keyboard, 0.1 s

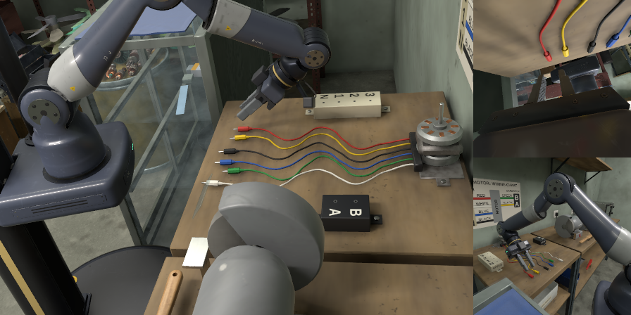R -73 589 1021, -75 65 14, -18 0 -98, 28. Camera 647, -9 57 81, 99 15 0

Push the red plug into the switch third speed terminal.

> f10
